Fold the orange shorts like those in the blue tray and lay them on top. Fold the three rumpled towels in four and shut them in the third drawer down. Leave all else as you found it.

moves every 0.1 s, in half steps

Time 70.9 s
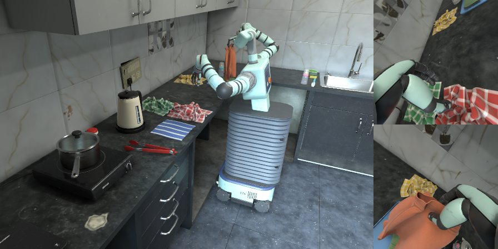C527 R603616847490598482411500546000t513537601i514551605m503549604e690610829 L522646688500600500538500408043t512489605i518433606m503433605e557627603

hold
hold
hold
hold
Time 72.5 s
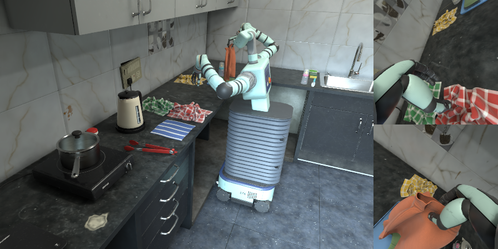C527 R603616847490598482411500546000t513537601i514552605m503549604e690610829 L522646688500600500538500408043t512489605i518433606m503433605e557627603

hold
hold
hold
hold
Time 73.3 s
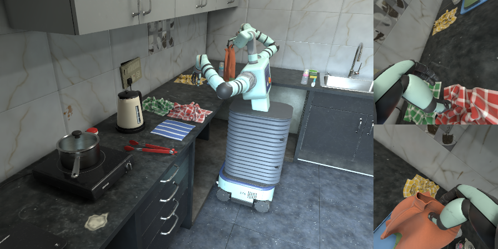C527 R601617843491598482411500546000t513537601i514551605m503549604e690609828 L522646688500600500538500408043t512489605i518433606m503433605e557627603

R496508493
R494508502498500501500
R488510508
R482512510
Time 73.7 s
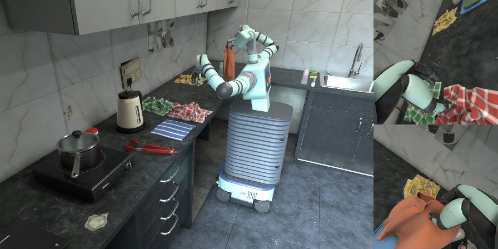C527 R599620844491598481411501546000t513537601i514552605m503549604e690609829 L522646688500600500538500408043t512489605i518433606m503433605e557627603

R477514513
R476516514
R476516514
R477516516
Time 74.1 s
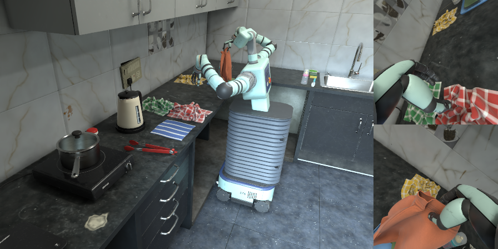C527 R593625847491598480411501546000t513537601i514551605m503549604e686609832 L522646688500600500538500408043t512489605i518433606m503433605e557627603

R478520515503500501500
R477524513504500499500e481504518
R474526515506500498500
R474530518
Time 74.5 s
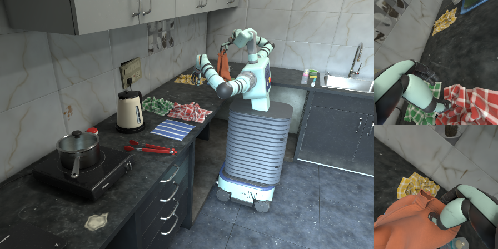C527 R587631851492598483411500546000t513537601i514551605m503549604e682609835 L522646688500600500538500408043t512489605i518433606m503433605e557627603

R475534517503500498500
R475532517506500498500
R476530518
R480530516504500499500
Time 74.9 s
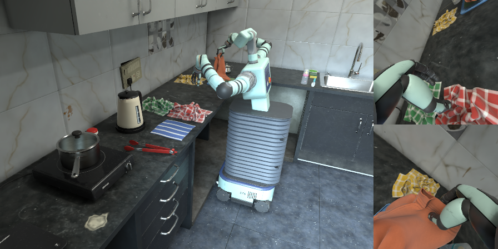C527 R581639856493599486411501546000t513537601i514551605m503549604e677608838 L522646688500600500538500408043t512489605i518433606m503433605e557627603

R481530515506500498500
R483528514506500498500
R485528513506500498500
R485526513506498498500
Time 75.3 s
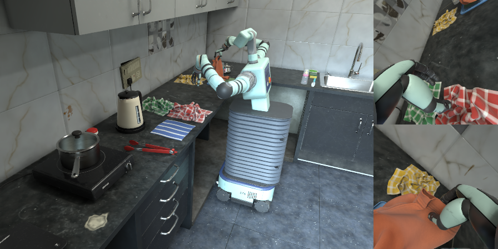C527 R577646859495599490411500545000t513537601i514551605m503549604e673608840 L522646688500600500538500408043t512489605i518433606m503433605e557627603

R486526515506498498500
R486526512
R489526512503498498500
R489526512506498498500
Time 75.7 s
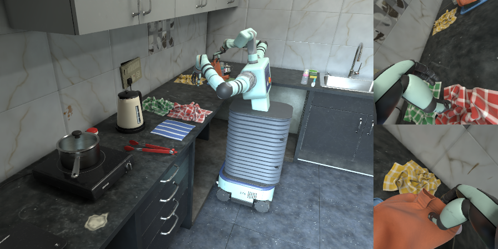C527 R574653863497600493410501543000t513537601i514551605m503549604e670608842 L522646688500600500538500408043t512489605i518433606m503433605e557627603

R491524511506498498500
R493522512506498498500
R496512505
hold
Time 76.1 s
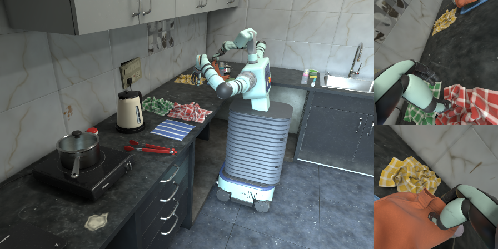C527 R572657865498600496409500542000t513537601i514551605m503549604e667609844 L522646688500600500538499408043t512489605i518433606m503433605e557627603

hold
hold
hold
R483504511501500497500
R467510522502500496500
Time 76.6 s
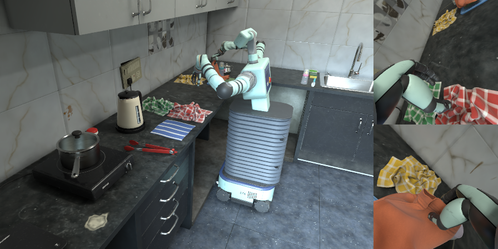C527 R570658867500600496409501542000t513537601i514551605m503549604e665609845 L522646688500600500538500408043t512489605i518433606m503433605e557627603

R464510522
R470506520502500499500
R478502515503500498500
R485500510503500498500
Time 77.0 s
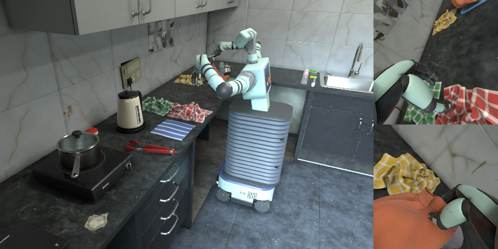C527 R563660871502600498409503542000t513537601i514551605m503549604e657610847 L522646688500600500538499408043t512489605i518433606m503433605e557627603

R492498506503498498500
R496496505
R503490501
R511486495
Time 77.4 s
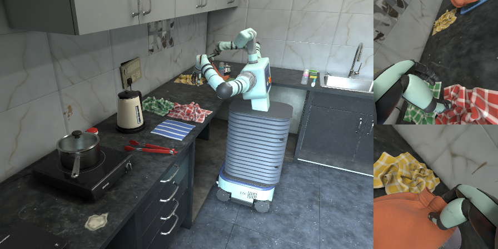C527 R563660872503600499409503541000t513537601i514551605m503549604e655611848 L522646688501600500538499408043t512489605i518433606m503433605e557627603

R520480491502500503500
R528476488
R530480484501500502500
R532484486501500502500
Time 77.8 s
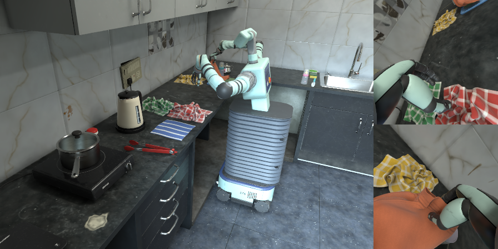C527 R569656869501600500409500542000t513537601i514551605m503549604e661609846 L522646688500600500538500408043t512489605i518433606m503433605e557627603

R533490485503500505500
R536496483503500508500
R541496482503500508500e545502481
R544496480503500508500
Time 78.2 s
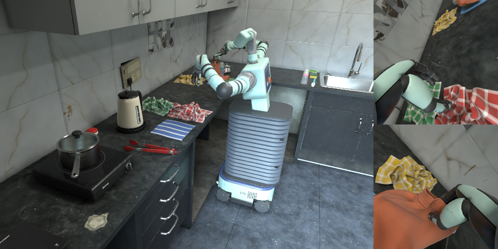C527 R577655866495600503409494541000t513537601i514552605m503549604e671608842 L522646688501600500538499408043t512489605i518433606m503433605e557627603

R543498478503500508500
R543498481503500508500
R538502481503500508500
R536506483503500508500
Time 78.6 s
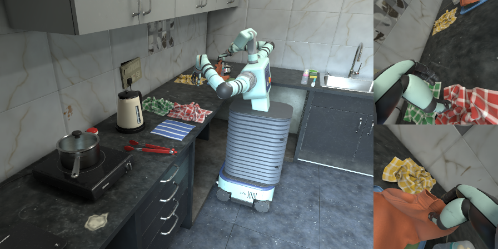C527 R585656861488599506410487541000t513537601i514552605m503549604e682608835 L522646688501600500538500408043t512489605i518433606m503433605e557627603

R538512484504500509500
R538520484504500509500
R535524484503500508500
R533526485503500508500m501491496
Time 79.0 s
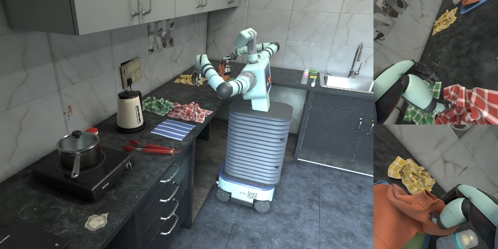C527 R593661858482598509411480541000t513538601i514552605m503549604e691609828 L522646688501600500538500408043t512489605i518433606m503433605e557627603

R530528487504500509500i503478491
R525526488504500509500e524516479
R523524487502500506500
R519524489502500506500t504520490
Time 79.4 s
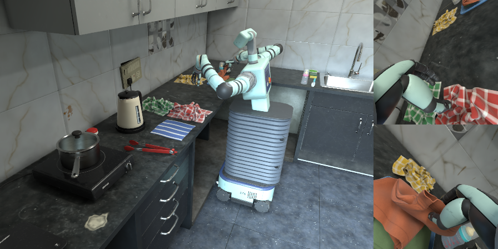C527 R598668855476596512413473540000t513537601i514551606m503549605e696611822 L522646688501600500538499408043t512489605i518433606m503433605e557627603

R519522492502500506500
R519522492502500506500
R517522493503500505500e509504492
R515522494503500505500e499486496
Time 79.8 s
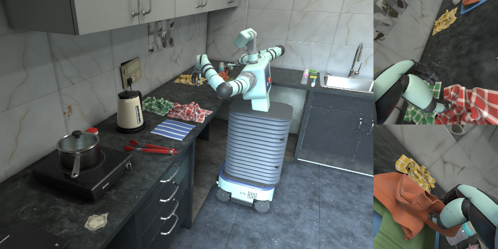C527 R601673854471595514414468539000t513538601i514551606m503549605e700614819 L522646688500600500538500408043t512489605i518433606m503433605e557627603

R514524495503500505500e497488499
R513524494502500506500e500498500
R509524496502500506500m501490495e501508502
R508522497502500503500i503477490e501514504
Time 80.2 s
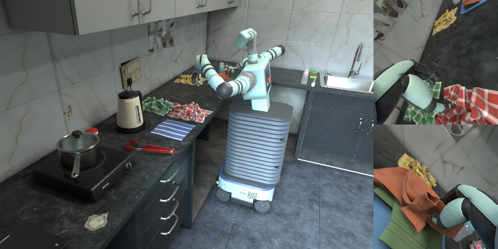C527 R603679853467593515415464539000t513538601i514552606m503549605e700613819 L522646688501600500538500408043t512489605i518433606m503433605e557627603

R506512498e501508504
R504502499501500502500e499502503
R502498499t503521489
hold
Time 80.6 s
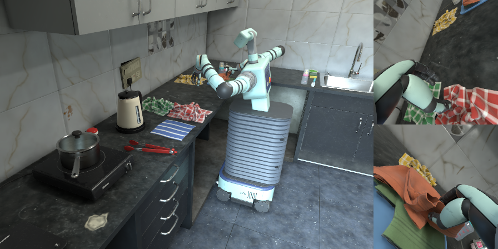C527 R603680853466593516416463539000t513538601i515551606m503549605e700614819 L522646688500600500538500408043t512489605i518433606m503433605e557627603

hold
R500496500501500497500t503518491i502479491m501491496
R502496499499500496500t502514494i502482493m501492497
R502498499498500497500t502509497i503485495m501495498
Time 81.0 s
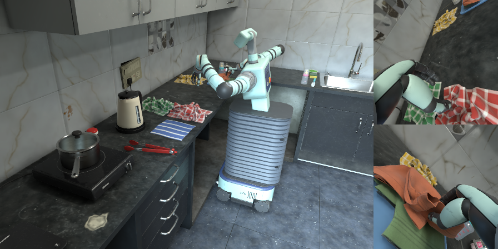C527 R603680853468594515415465539000t514537602i516551606m503549605e699613820 L522646688500600500538500408043t512489605i518433606m503433605e557627603

R502498499498500497500t501498501i503493498m501500499
R503496498t498489502i500502499m501505500
R503496498498500497500t498491502i500500499m500502500
R503496498499500496500t498487501i500507499m500508500
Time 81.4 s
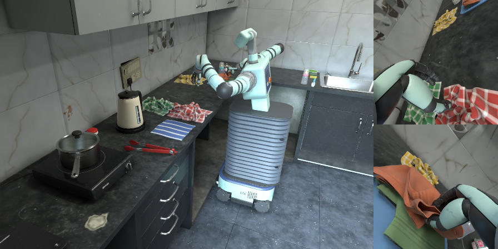C527 R604680853471595514414468539011t513528604i518552605m503552605e698610820 L522646688500600500538500408043t512489605i518433606m503433605e557627603

R503496498499498496500t499492501i500503500m500503500
R505496497498498497500t500492500i500508500m500507500
R506496498497500495500t500498500i500503500m500502500
R509496499496500491500t501497500i500505500m500505500
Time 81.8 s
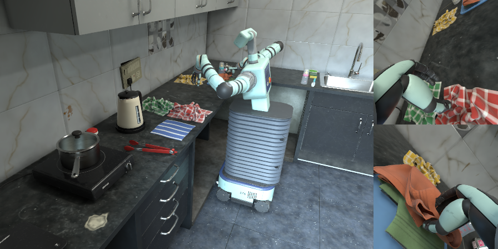C527 R605680852474596512412472539025t512520604i518558605m503558605e696606821 L522646688500600500538500408043t512489605i518433606m503433605e557627603

R509496496497498488500t500499500i500502500m500502500
R511494495495498486500t500498500i500502500m500503500
R514494493494498487500t500498500i500502500
R516496492494498487500
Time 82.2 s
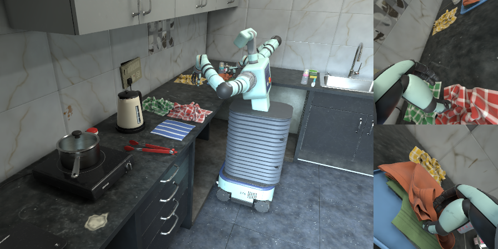C527 R607679851484598507409483539030t512518605i518561605m503561605e690595820 L522646688500600500538499408043t512489605i518433606m503433605e557627603

R516496492495498486500m500501500
R517494493494496485500
R513494494494496487500
R507496496496498493500
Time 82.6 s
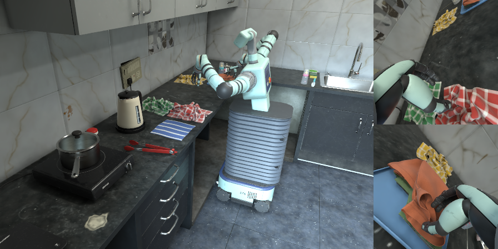C527 R610679849494600503407493537032t512517605i518562605m503562605e681585818 L522646688500600500538499408043t512489605i518433606m503433605e557627603

hold
hold
hold
Re503506501
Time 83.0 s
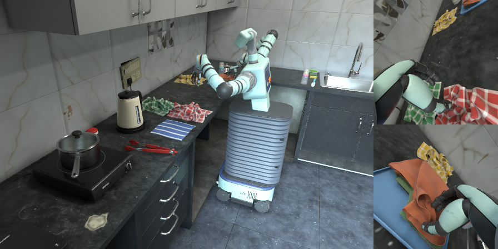C527 R610679849494600502407494537032t512517605i518562605m503562605e680584818 L522646688500600500538500408043t512489605i518433606m503433605e557627603

Re508508502
R504496502501502494500t500499500i500501500e516514502
R506494501498500489500e524524503
R506492494493494486500t500498500i500502500m500502500
